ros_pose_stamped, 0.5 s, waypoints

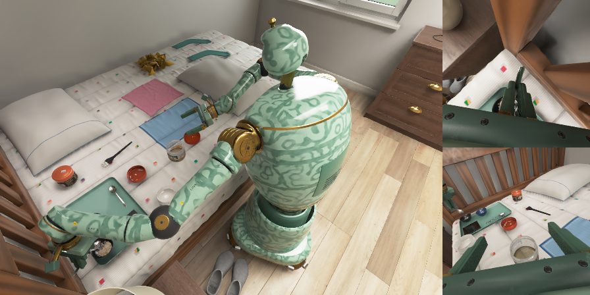R 502 213 211, 35 88 -32, 93 -37 0, 110. L 263 812 122, -20 23 -95, 76 65 0, 7. Base. Camera -158 587 923, 48 -44 -76, -65 -76 2
right_pose: {position: {x: 0.5020, y: 0.2128, z: 0.2111}, orientation: {x: -0.673, y: -0.453, z: -0.484, w: 0.328}}
right_gripper: {position: 0.1098}
left_pose: {position: {x: 0.2627, y: 0.8122, z: 0.1220}, orientation: {x: -0.416, y: -0.897, z: -0.064, w: 0.139}}
left_gripper: {position: 0.0067}
base: {forward: 0.0000, left: 0.0000, turn_left: 0.000}

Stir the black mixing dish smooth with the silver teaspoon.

right_pose: {position: {x: 0.5023, y: 0.2127, z: 0.2110}, orientation: {x: -0.673, y: -0.453, z: -0.484, w: 0.328}}
left_pose: {position: {x: 0.2783, y: 0.7940, z: 0.1040}, orientation: {x: -0.389, y: -0.839, z: -0.159, w: 0.346}}
left_gripper: {position: 0.0000}
